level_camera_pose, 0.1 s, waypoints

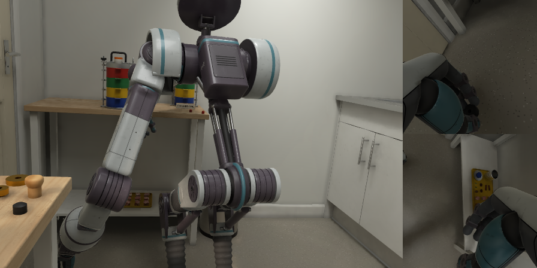R -215 294 1431, 56 83 -1, -69 48 54, 35, tips 21 31 153, 34 86 155, 9 86 154. L -529 931 1272, -1 100 0, 70 0 -71, 17, tips 21 -38 153, 35 -73 155, 9 -77 154. Base. Camera 1023, 1 20 98, 100 -7 0
R446574608556583499431548554035t500500500i500500500m500500500 L368733568499600500570500429017t500500500i500500500m500500500 B500500500

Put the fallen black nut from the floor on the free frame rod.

R446574608555583499430547554034 L368728568499600500570501429002t502485496i498508497m500507497
